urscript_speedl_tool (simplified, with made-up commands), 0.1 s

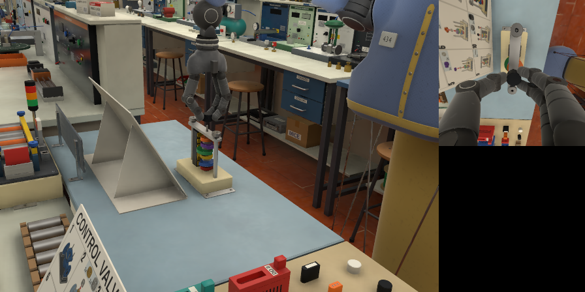R -26 350 1136, 1 100 1, 87 -1 48, 17, tips 0 -20 176, 15 20 178, -15 21 178. Base. Camera 567, 1 37 93, 100 -3 0

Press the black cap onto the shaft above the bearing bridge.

speedl(in_tool([-0.008, 0.001, 0.007, 0.00, 0.00, 0.00]), a=5)
rq_move(251)
set_thumb([0.000, 0.000, 0.000])
set_index([0.000, 0.000, 0.000])
set_middle([0.000, 0.000, 0.000])
set_base([0.000, 0.000, 0.00])
